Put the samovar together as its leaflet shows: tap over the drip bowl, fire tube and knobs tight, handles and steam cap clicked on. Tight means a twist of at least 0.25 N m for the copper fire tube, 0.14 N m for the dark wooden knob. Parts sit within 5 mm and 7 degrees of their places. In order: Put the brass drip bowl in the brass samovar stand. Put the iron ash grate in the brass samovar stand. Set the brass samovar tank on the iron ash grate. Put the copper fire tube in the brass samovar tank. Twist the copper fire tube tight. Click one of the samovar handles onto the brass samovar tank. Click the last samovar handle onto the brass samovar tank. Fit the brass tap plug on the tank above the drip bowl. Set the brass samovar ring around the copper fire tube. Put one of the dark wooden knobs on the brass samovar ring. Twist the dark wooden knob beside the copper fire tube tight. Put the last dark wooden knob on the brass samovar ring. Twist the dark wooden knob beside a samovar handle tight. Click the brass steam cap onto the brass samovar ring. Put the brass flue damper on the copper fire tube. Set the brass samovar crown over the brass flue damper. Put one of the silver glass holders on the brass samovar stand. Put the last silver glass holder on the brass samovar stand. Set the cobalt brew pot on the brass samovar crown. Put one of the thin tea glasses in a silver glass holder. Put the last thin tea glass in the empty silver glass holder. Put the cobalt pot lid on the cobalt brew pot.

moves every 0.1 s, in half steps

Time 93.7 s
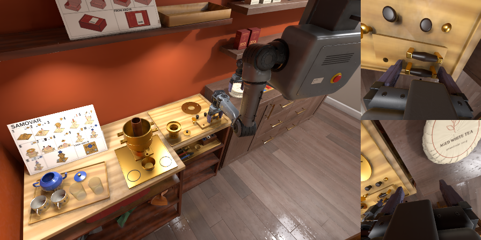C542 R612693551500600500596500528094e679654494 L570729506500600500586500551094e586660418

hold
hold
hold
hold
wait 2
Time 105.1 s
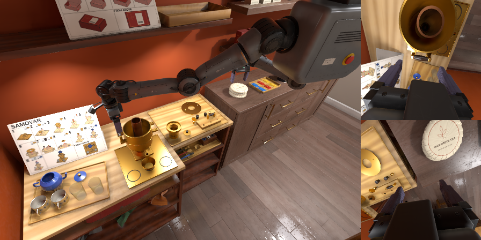C542 R612673552500600500596500528094e679634494 L423669423500600500549500413094e512603425

hold
L500498500
R500498500
L502496500
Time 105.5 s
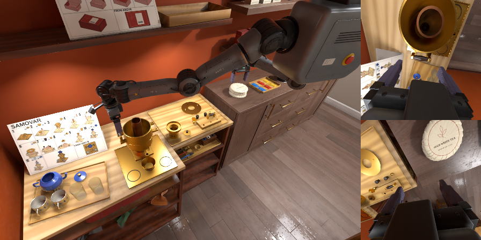C542 R612672551500600500596500528094e679634494 L424669423500600500549500413094e513604425

L512488509500494500500
L528478519500488500500
L555480536500482500500
L578486550500476500500
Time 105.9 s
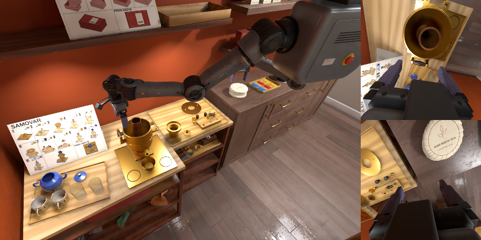C542 R612673551500600500596500528094e679634494 L432664429500600500558500419094e520613429

L593494558500472498500
L592500560500472498500
L590508560500472498500
L593518558500472498500
